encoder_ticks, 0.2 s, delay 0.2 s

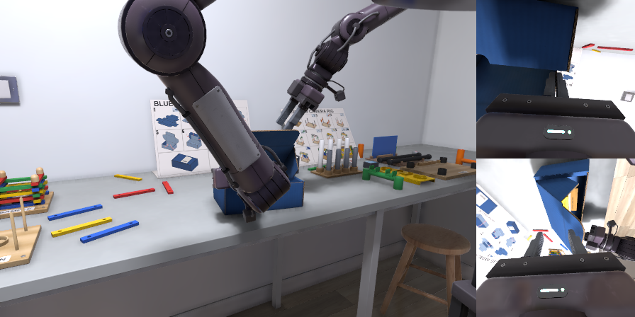R joints 91 10 -120 93 -28 -8 73, 470 128 231, 20 50 -84, -96 -6 -26, 50. L joints -3 41 -69 80 68 -10 53, 431 294 100, 96 17 -22, -18 98 -2, 2. Torso joints 939. Base. Camera -314 363 302, 97 -13 -21, -13 -99 1
3086,2158,678,3102,1731,1959,2879,50,2014,2510,1267,2959,2822,1934,2648,2,939,0,0,2048

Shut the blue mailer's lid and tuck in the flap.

3070,2059,694,2998,1697,2039,2869,50,2027,2513,1247,2956,2825,1922,2655,0,940,0,0,2048
